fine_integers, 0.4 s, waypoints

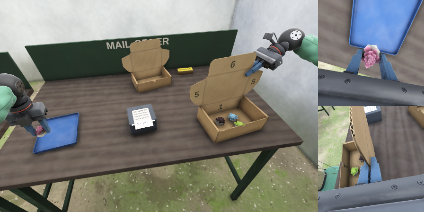R 848 -156 1032, -9 81 -58, 100 9 -3, 2. L 815 727 925, 1 0 -100, 9 -100 0, 39. Base. Camera 312 350 1416, 73 -14 -67, -21 -98 -3
84763,-15609,103178,-15668,-16912,-7805,217,81529,72688,92511,31361,1407,100,3865,0,0,0

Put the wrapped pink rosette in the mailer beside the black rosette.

84800,-15574,103159,-15669,-16899,-7790,0,79592,60376,93551,31381,1397,-38,3725,-1,2,1
